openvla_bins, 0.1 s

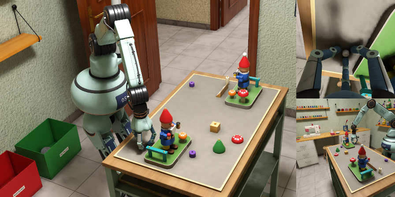R -20 200 1805, 8 85 51, 71 31 -63, 31, tips 0 -23 146, 20 12 146, -21 12 147. Base. Camera 1126, -9 -85 -52

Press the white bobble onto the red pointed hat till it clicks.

128 128 128 128 128 128 57 128 128 128 128 128 128 128 128 128 128 128 128
